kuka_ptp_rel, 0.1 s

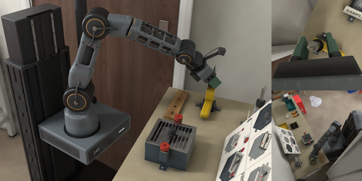R joints -32 10 103 26 26 -35, 495 317 129, 46 52 -72, 75 -66 0, 44. Torso joints 297. Base. Camera 859 -764 740, -48 71 -52, 82 57 2

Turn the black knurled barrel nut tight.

PTP_REL {A1 2.07, A2 1.89, A3 -2.54, A4 5.59, A5 6.75, A6 -11.75}
